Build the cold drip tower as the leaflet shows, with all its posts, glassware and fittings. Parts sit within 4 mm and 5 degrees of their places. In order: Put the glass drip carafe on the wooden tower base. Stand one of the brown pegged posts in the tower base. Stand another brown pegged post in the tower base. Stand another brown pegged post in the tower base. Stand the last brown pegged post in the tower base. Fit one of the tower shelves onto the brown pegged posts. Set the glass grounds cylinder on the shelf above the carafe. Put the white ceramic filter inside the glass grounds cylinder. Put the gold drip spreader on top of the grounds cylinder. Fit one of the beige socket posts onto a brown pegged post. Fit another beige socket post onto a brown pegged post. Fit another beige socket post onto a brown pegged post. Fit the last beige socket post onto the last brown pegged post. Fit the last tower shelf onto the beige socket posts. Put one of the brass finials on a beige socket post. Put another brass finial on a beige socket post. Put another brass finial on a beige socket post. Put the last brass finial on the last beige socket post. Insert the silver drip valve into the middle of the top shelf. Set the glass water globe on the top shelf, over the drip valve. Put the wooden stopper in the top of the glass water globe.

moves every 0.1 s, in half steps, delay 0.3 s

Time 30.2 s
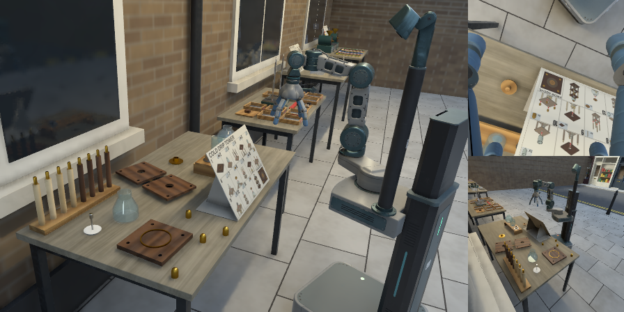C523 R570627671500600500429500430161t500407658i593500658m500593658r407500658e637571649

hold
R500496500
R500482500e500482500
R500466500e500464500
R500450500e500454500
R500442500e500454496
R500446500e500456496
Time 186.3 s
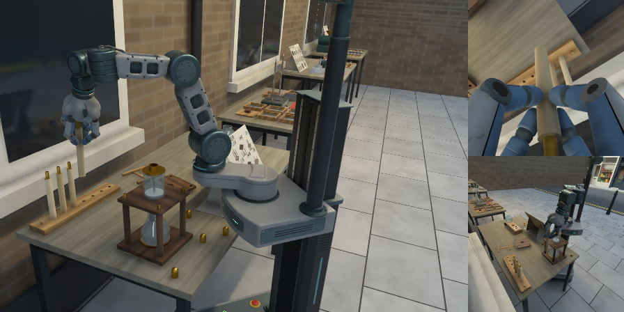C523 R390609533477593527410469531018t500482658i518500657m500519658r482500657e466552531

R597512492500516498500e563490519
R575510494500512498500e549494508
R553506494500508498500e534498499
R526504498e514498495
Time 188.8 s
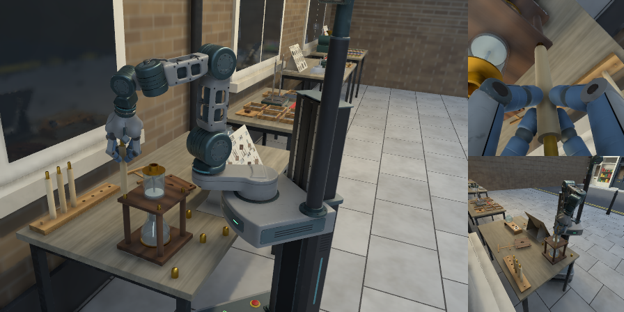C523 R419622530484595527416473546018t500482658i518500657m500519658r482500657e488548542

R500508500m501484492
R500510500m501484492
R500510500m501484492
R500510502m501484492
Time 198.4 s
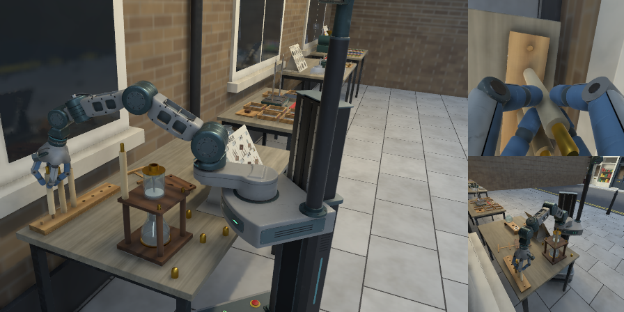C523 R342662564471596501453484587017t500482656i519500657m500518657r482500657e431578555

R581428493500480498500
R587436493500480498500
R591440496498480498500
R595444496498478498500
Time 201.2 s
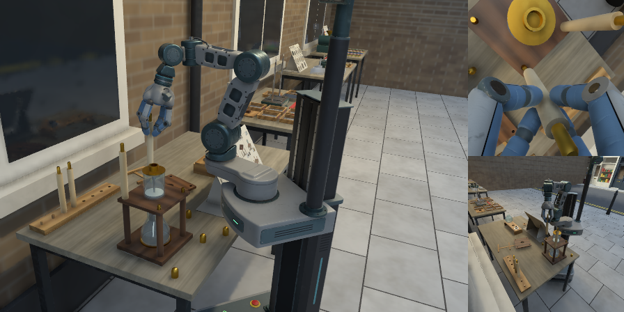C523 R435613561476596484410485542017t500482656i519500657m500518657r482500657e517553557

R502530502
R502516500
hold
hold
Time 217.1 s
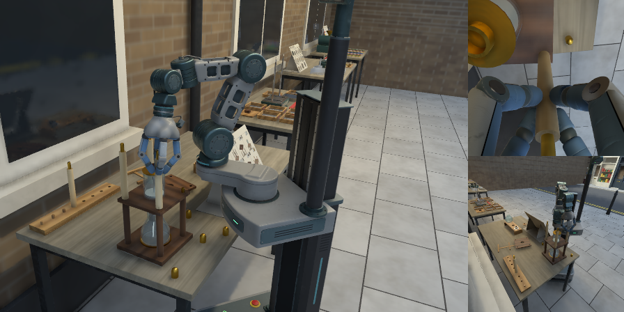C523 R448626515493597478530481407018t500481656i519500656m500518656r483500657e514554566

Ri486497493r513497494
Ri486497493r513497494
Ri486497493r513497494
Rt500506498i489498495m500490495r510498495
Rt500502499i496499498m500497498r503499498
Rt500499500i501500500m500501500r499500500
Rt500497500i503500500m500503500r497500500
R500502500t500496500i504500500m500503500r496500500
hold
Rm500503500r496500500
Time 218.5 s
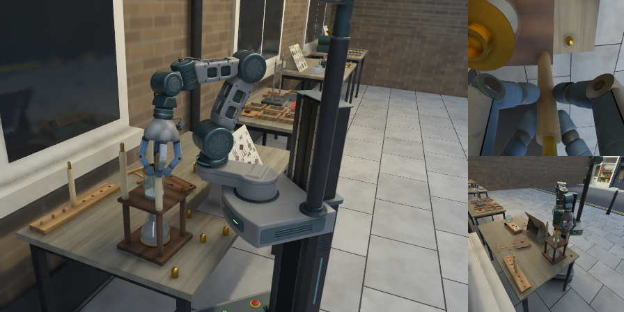C523 R449627515493597478530481407027t500477656i523500657m500523657r477500657e514554566

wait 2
R500482500t500495500i504500500m500504500r496500500
R500460500
R500430500t500497500
R500412500r498500500
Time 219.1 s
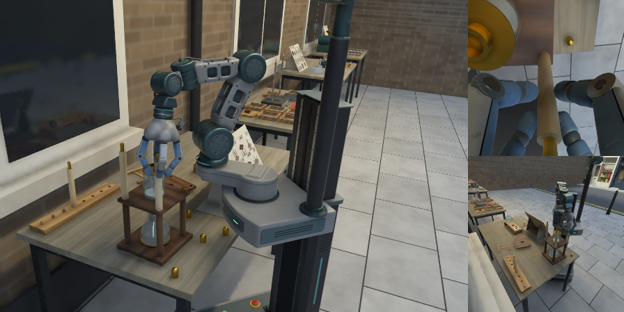C523 R448626515493597478530481407033t500474657i526500658m500526658r474500658e514554566

R498414500m500501500
R492430499
R468454497498502498500
R442476495
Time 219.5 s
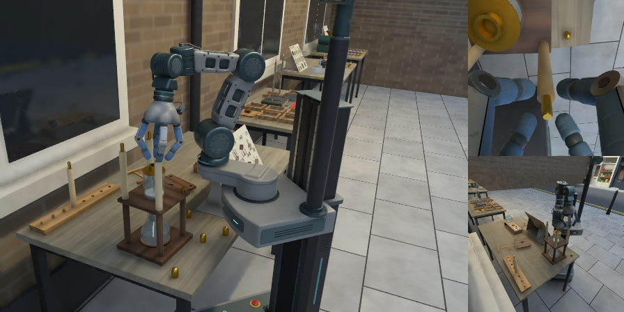C523 R449610515492597478530481406040t500471657i529500658m500529658r471500658e511552566

R414492491500502498500
R397500489502504500500
R388504493504506502500
R386506496504506502500
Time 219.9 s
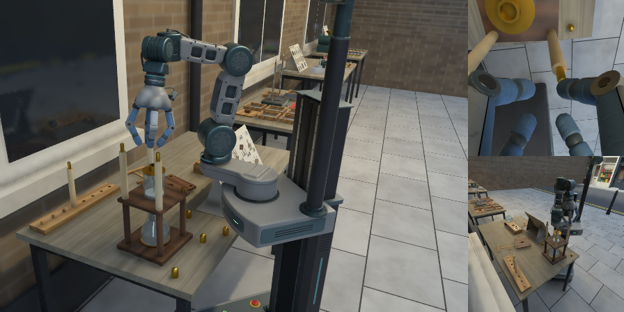C523 R438603515493597478528481406040t500471657i529500658m500529658r470500658e498549563

R387510507506508502500
R388516519506508504500
R397522535508508505500
R403526550508510505500
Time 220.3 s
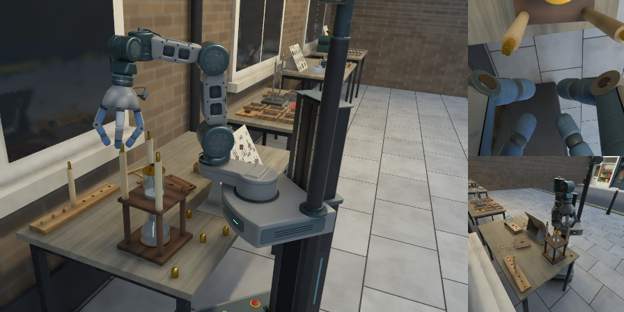C523 R414605514492598481524484404040t500471657i529500658m500529658r470500658e480549555

R410532563507510507500
R418536571507510507500
R427538578509512507500e469516513
R431540581509512507500
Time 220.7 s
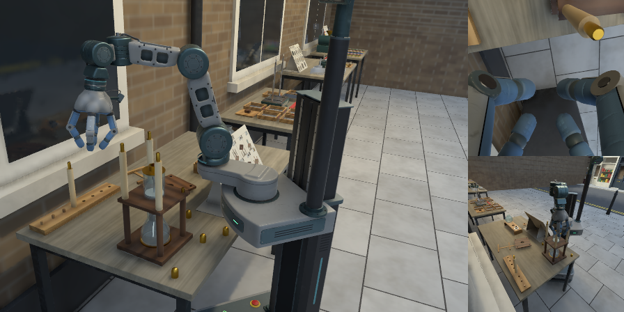C523 R394611524490599487519489402040t500471657i529500658m500529658r470500658e467552553

R437544583509512507500
R439546585510514505500
R439548585508514505500
R441550585507514507500
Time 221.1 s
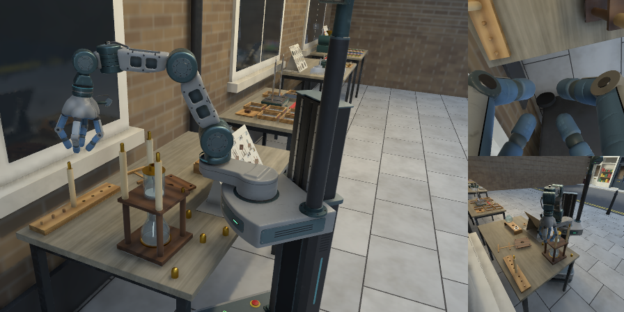C523 R379620541486599493511495401040t500471657i529500658m500529658r470500658e459556556

R444552588507514507500
R449552586506514504500
R451554586506514504500
R450554588504514504500
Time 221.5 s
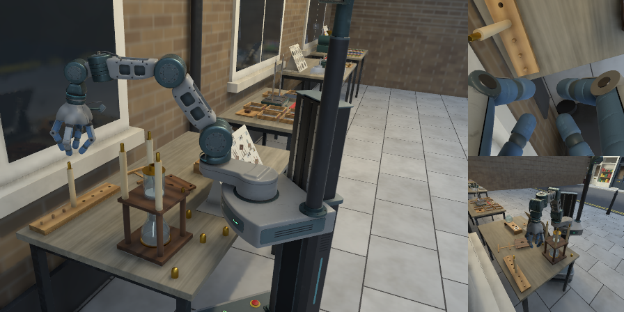C523 R367630558483599499502499400040t500471657i529500658m500529658r470500658e450562560

R453552586504514504500
R455550581502514504500
R465540561
R476528542500506502500
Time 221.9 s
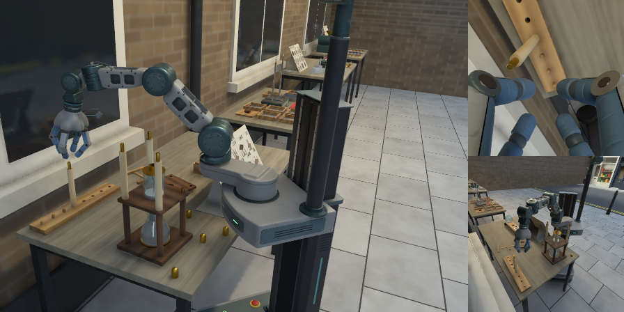C523 R357641577482598503492501400040t500471657i529500658m500529658r470500658e440571566

R488512521
R496504506
R498500500502500502500
hold
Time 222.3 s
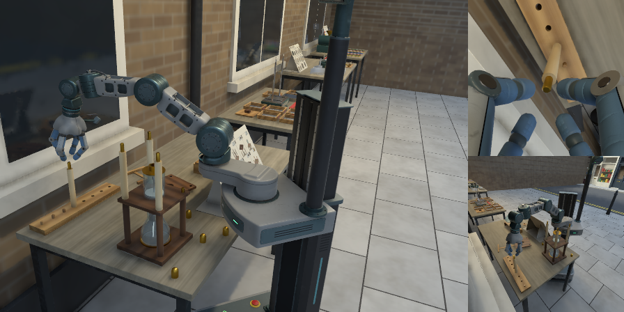C523 R352648586481598503487501401040t500471657i529500658m500529658r470500658e434579570

hold
R500510500
R502526500
R502550500
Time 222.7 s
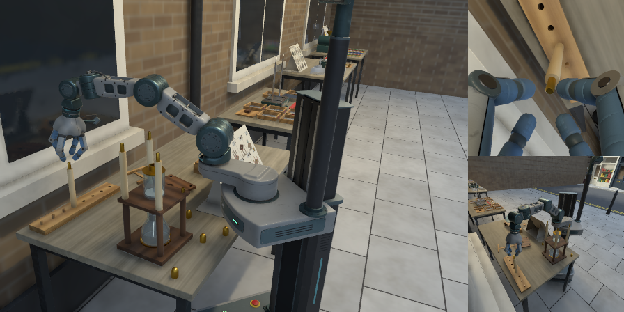C523 R351648586481598504487502401040t500471657i529500658m500529658r470500658e435579570

R502568500
R500578500
R500574500
R500558500
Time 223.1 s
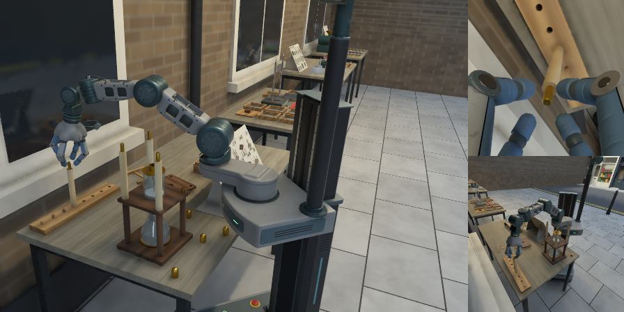C523 R352657586481598504487502401040t500471657i529500658m500529658r470500658e434581570

R500538500
R500520500
hold
hold
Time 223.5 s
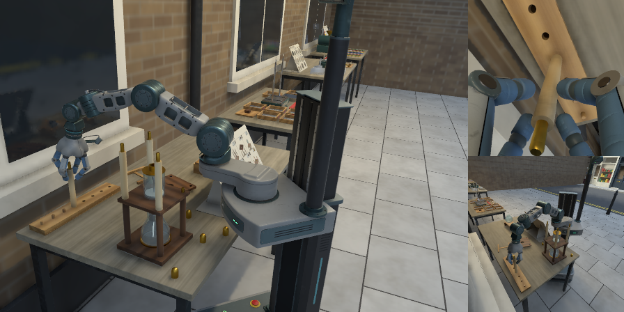C523 R352670586481598504487502401040t500471657i529500658m500529658r470500658e432585571

Rt500506500i494500500m500494500r507500500
Rt500512500i488500500m500488500r513500500
Rt500512500i488500500m500488500r513500500
Rt500504500i496500499m500496499r504500499
Rt500504498i493500497m500493497r507500497
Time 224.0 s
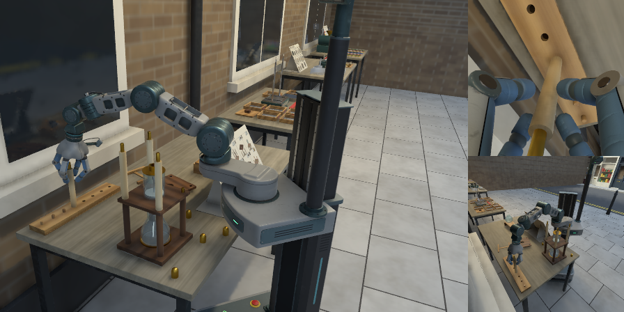C523 R351671586480598504487502401034t500474657i526500658m500527658r474500658e432585571

Rt500507496i487500494m500488494r512500494
Rt500509495i484500492m500485492r516500492
Rr515500492
Rm500486493
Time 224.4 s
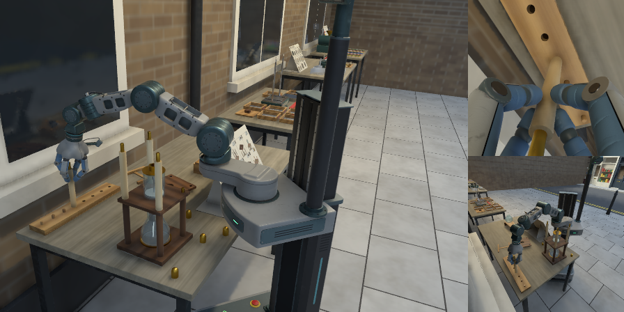C523 R351671587480598504487502401019t500482657i519500657m500519657r481500657e432585571

hold
Rr514500493
hold
R500490500
R500472500e508494505
R500458500
R500454500
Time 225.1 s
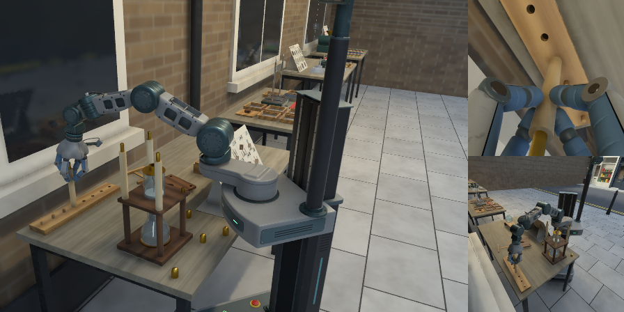C523 R352670586481598504487502401017t500483656i519500657m500518657r482500657e432585571

R500466498
R500482498
hold
hold
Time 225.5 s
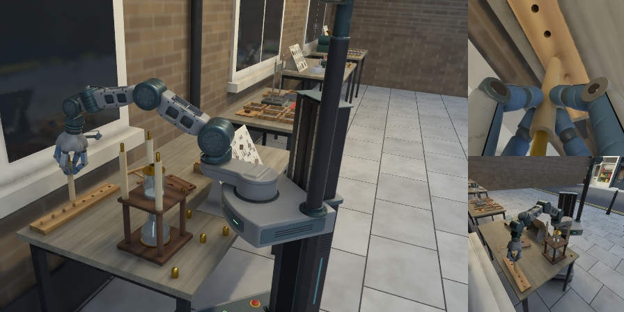C523 R352662586480598504487502401017t500483656i519500657m500518657r482500657e434582571

hold
B499500500
B494500500
B483500501
B470500504
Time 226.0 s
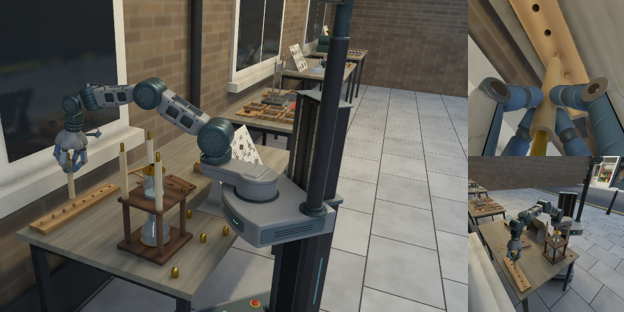C523 R352661586480598504487502401017t500483656i519500657m500518657r482500657e434582571

B459499511
B450498514
B443498513
B438498510
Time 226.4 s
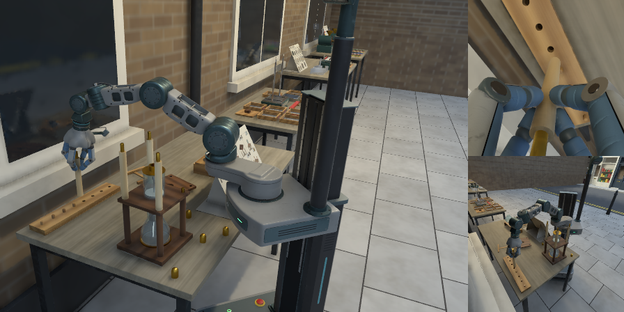C523 R361662595481598505484502401017t500483656i519500657m500518657r482500657e445582578

B436497508
B436497507
B440497504
B446497502
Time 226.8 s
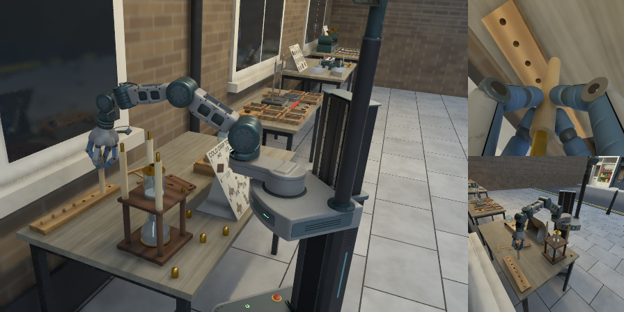C523 R384662601481598504486502401017t500483656i519500657m500518657r482500657e469582586

B455497500
B465497498
B476498496
B489498495
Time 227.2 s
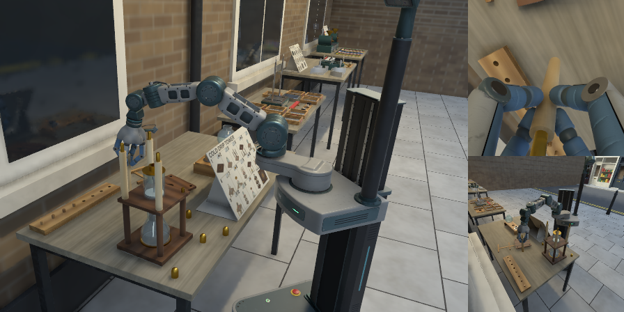C523 R407661608480598504487502401017t500483656i519500657m500518657r482500657e491582593

hold
hold
hold
hold
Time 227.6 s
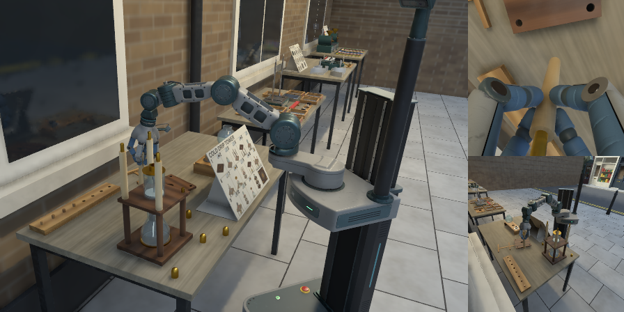C523 R415661612480598504487502401017t500483656i519500657m500518657r482500657e497582597

hold
hold
hold
hold
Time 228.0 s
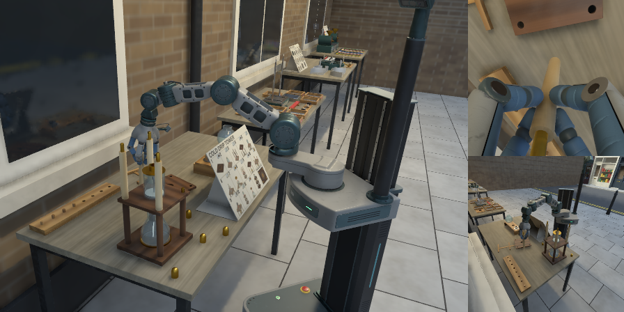C523 R414661612480598504487502401017t500483656i519500657m500518657r482500657e496582596

R509488491 B500500500
R522476480
R537458463
R550444450500498500500
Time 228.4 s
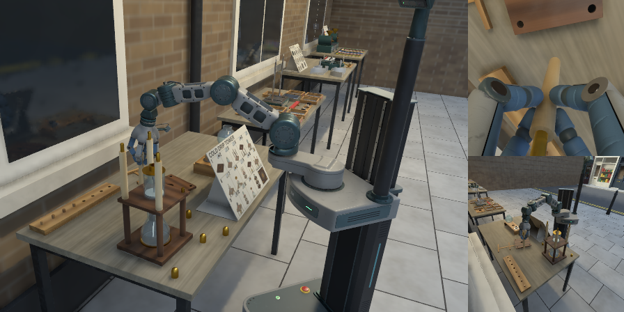C523 R414661612481598504487502401017t500483656i519500657m500518657r482500657e497581596

R559436441
R563434439
R563434437498498498500
R564434435
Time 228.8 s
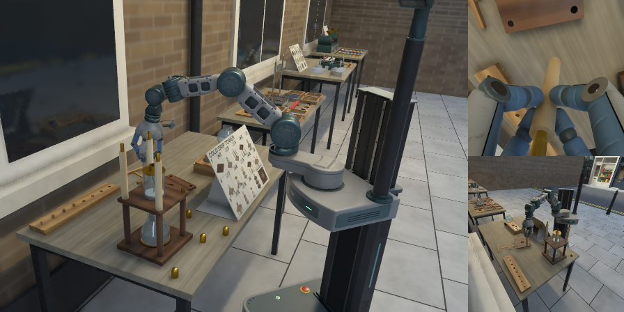C523 R423652603480598504488502401017t500483656i519500657m500518657r482500657e507568592

R563434437500498498500
R564436435
R564438431
R564440429
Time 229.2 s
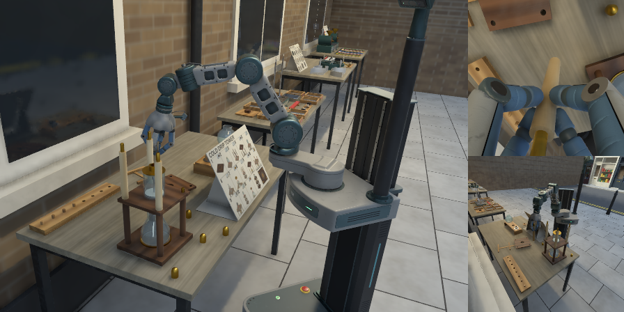C523 R436638590479598504488501401017t500483656i519500657m500518657r482500657e521557587

R559444423
R553448416500498498500
R546454410
R540456407e518496475
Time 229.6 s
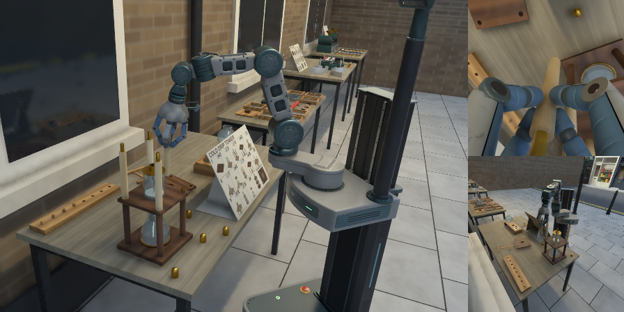C523 R449626576479598504489502401017t500483656i519500657m500518657r482500657e535551582

R536458407
R533462414
R528470432
R518482453t500507497i485500492
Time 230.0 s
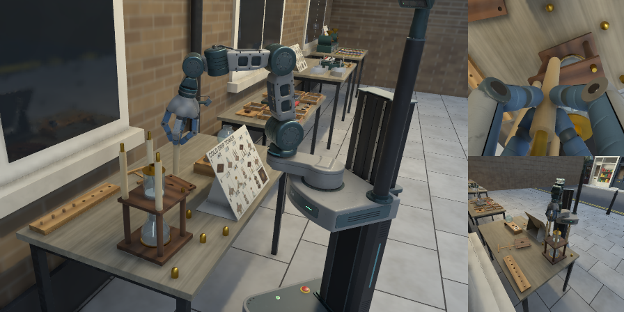C523 R459616558479598504490502401017t500483656i519500657m500518657r482500657e540549576

R508490479
R503496492
hold
hold
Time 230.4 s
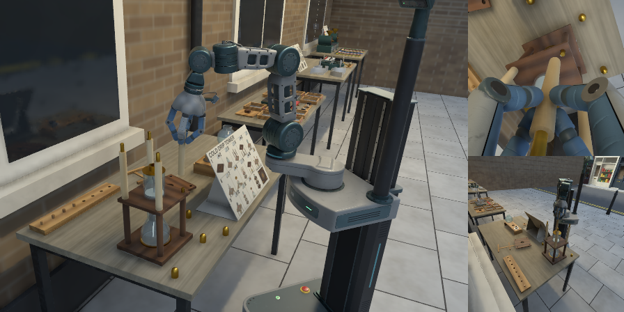C523 R464611545480598504490502401017t500483656i519500657m500518657r482500657e541549572

R500510500
R502524498
R506538499
R506546499
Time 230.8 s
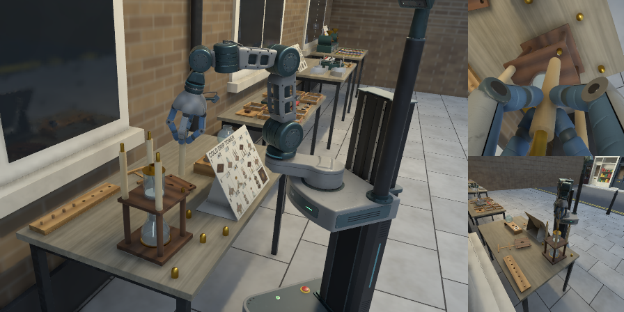C523 R464611545480598504490502401017t500482657i519500657m500518657r482500657e541549572

R504540498
R502530498
R502516500
hold
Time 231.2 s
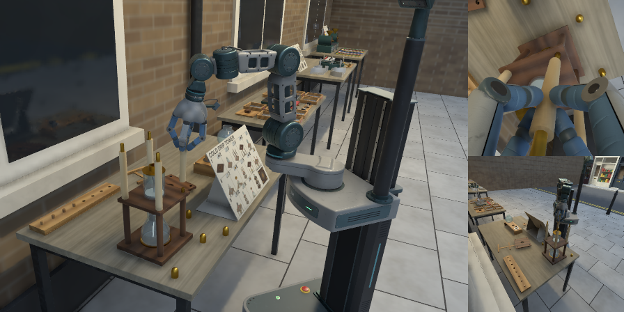C523 R465619544480598504490502401017t500482657i519500657m500518657r482500657e541549573

hold
hold
hold
R498500500
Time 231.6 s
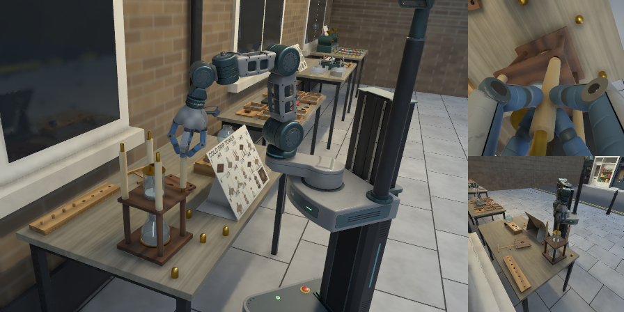C523 R465622544480598504490502401017t500482657i519500657m500518657r482500657e541549574

R498504500
R500508500
R500510500
R500510498
R500512500
R500512500
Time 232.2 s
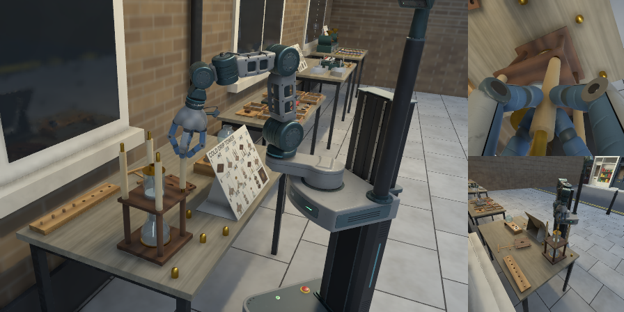C523 R465623544480598504490502401017t500482657i519500657m500518657r482500657e541549574

R500512500
R500512500
R500508500
hold
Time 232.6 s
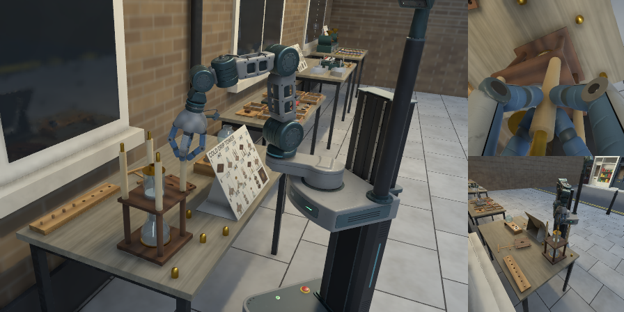C523 R465626544480598504490502401017t500482657i518500657m500518657r482500657e540549573

hold
R500502500t500503498i492500496m500493497r507500496
Rt500499500i500500501m500501500r499500500
Rt500498500i502500500m500502500r498500500
Rt500496500i504500500m500504500r496500500
Rt500495500i505500499m500505500r494500500
Rt500495501i505500500
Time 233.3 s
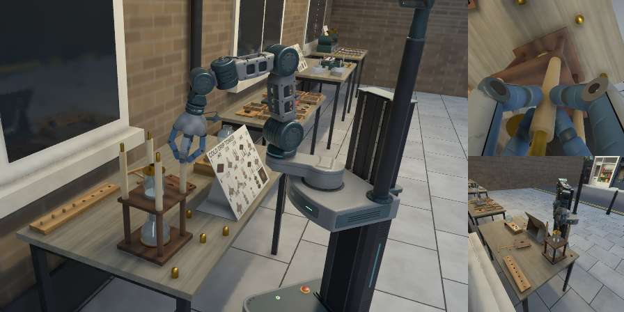C523 R465627544480598504490502401020t500481657i520500658m500520657r481500657e540549573

Ri503500500
Rr499500500
hold
hold
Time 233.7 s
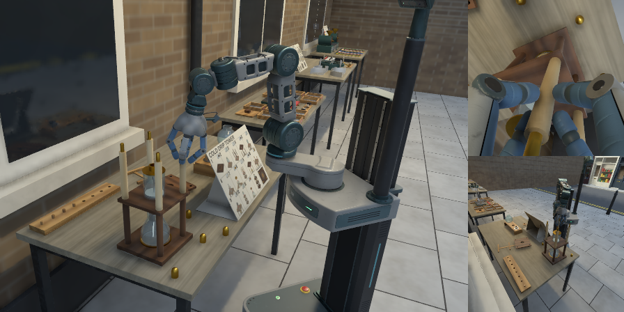C523 R465627544480598504490502401030t500476657i525500657m500524657r475500657e540549573

R500482500t500488500i512500500m500512500r488500500
R500462500t500476500i524500500m500524500r476500500
R500432500t500467500i533500500m500534500r467500500
R500414500t500464500i537500500m500537500r463500500
R500414500t500465500i538500500m500539500r462500500
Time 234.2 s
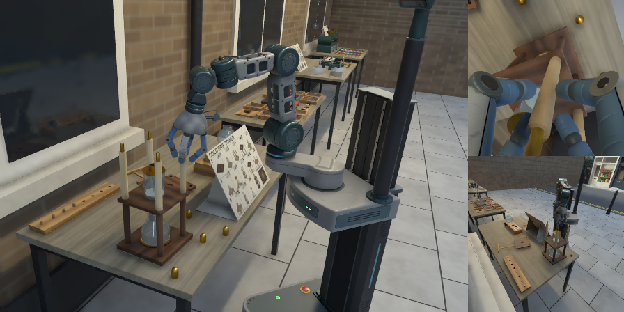C523 R465623544480598504490502401054t500463658i536500658m500536658r464500658e541549574

R498430504t500468499i535500499m500535499r465500499
R488458521500502498500t500472495i533500494m500533494r467500494
R478484542t500481494
R464504571500506498500m500511495
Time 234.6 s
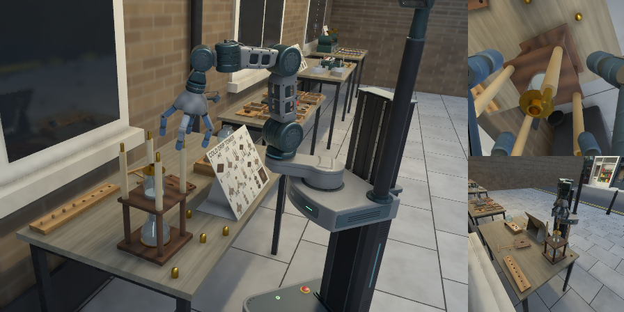C523 R465606545480598503490501401146t500417658i581500659m500582659r419500659e541549570

R454514589498508498500
R452520596498510498500r499500499
R452524598498510498500
R454530596496510496500
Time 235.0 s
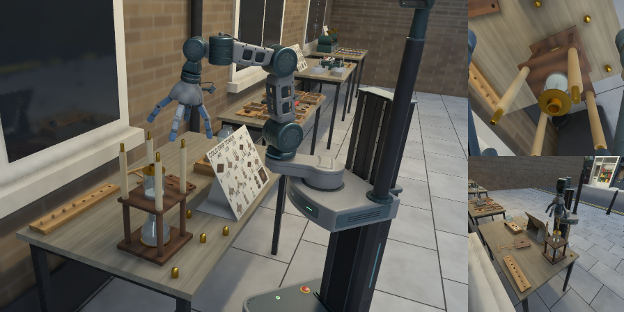C523 R458606557482598503487501401161t500398653i602500653m500602653r398500653e537550573

R458540597497512494500e459520553
R464550595497514494500
R471560588496514496500
R477568582496514496500
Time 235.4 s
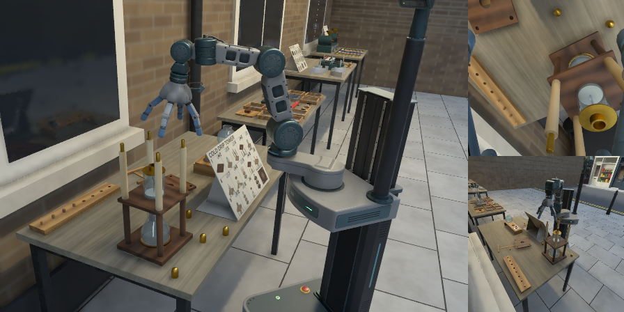C523 R448612578486599503479500402161t500398652i602500653m500602652r398500653e529553582

R481576579497514494500
R486582573497516494500
R490588567497516494500
R497590564499516494500
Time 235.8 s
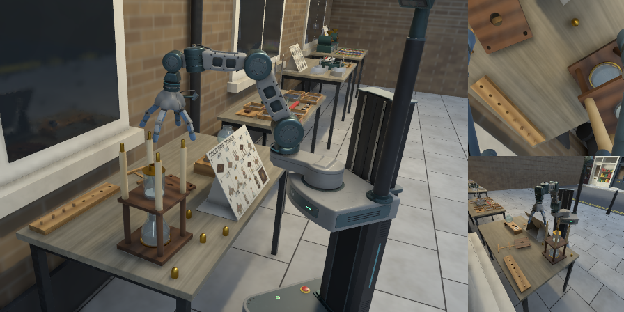C523 R443626596491600502469499405161t500398652i602500653m500602652r398500653e521558591

R497592564499516494500
R495592562498518496500
R495592560498518496500
R495592560500518496500
